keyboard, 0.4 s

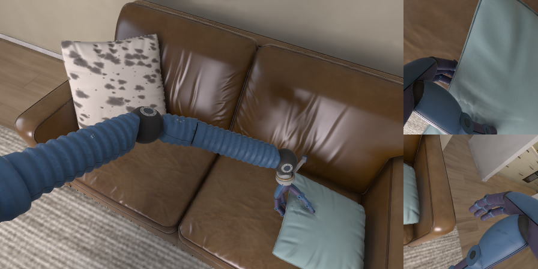R 452 645 18, 0 100 0, 94 0 34, 116, tips 15 -27 139, 23 111 142, 6 111 142, -11 111 137. L 400 966 391, 63 47 -62, 45 -87 -20, 88, tips 13 4 143, 23 -101 142, 6 -97 142, -10 -96 137. Camera 1213, 2 79 61, 100 -3 0

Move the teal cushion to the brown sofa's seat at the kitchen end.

R> w1 L> a4 f6 w3 k1 l1 x15
